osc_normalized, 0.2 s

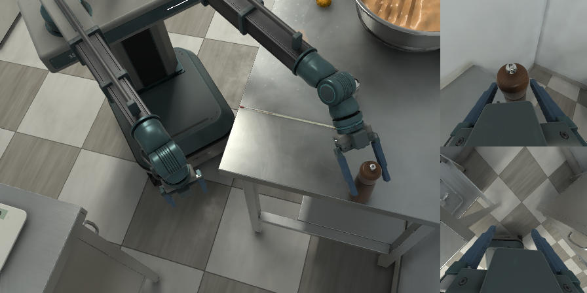R 701 -98 5, 0 0 -100, -6 -100 0, 80. L 927 291 102, 80 -8 -60, -9 -100 0, 73. Camera 1142 -79 1093, -43 10 -90, 46 88 -12

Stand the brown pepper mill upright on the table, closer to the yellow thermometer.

[0.000, 0.000, 0.000, 0.000, 0.000, 0.000, -1.00, 0.008, 0.000, -0.003, 0.000, 0.000, 0.000, -0.62]
